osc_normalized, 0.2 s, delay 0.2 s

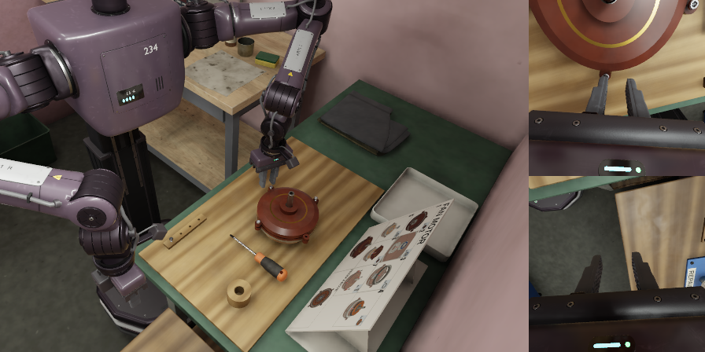R 450 -268 174, 0 0 -100, 100 0 0, 39. L 374 219 107, 1 -4 -100, -27 -96 3, 23. Base. Camera 865 -372 924, -45 53 -72, 70 71 8

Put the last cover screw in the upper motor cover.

[0.003, -0.006, -0.003, 0.000, 0.000, 0.000, 0.29, -0.058, -0.283, -0.014, 0.016, -0.008, 0.000, 0.57, 0.000, 0.000, 0.000]
